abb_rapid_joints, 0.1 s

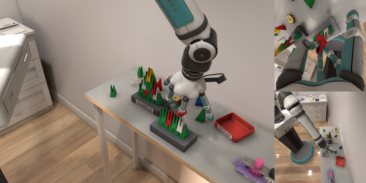R joints 1 47 98 27 40 127, 608 66 166, -2 29 -96, -86 -50 -13, 13, tips 0 -15 146, 97 -32 141, 9 12 146, -9 11 147, -94 -31 143. Torso joints 856. Base. Camera 352 -503 652, 16 80 -58, 98 -20 -2
MoveAbsJ [0.7,47.0,97.6,26.6,39.9,127.0], vmax, fine, tool0;
g_MoveTo 13.3;
Set_thumb [0.0,-15.5,146.5];
Set_index [97.5,-31.6,141.3];
Set_middle [9.0,11.6,146.2];
Set_ring [-8.6,10.8,147.2];
Set_little [-93.8,-30.5,142.9];
Set_torso [855.7];
Set_base [0.0,0.0,0.0];

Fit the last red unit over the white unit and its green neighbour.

MoveAbsJ [0.7,48.6,97.4,27.5,38.5,126.3], vmax, fine, tool0;
g_MoveTo 0.3;
Set_thumb [0.0,-8.8,142.9];
Set_index [97.2,-31.5,141.5];
Set_middle [9.4,8.9,145.2];
Set_ring [-8.2,4.6,144.7];
Set_little [-93.5,-30.3,143.1];
Set_base [-0.2,0.2,0.0];
